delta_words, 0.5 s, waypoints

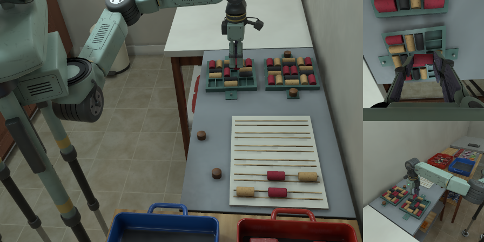R 116 703 1090, 1 100 0, -20 0 -98, 44. Base. Camera 795, -7 66 74, 99 11 0

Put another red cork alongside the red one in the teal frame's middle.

R left 8 down 24 away 22 ccw 6 close 5 B500500500
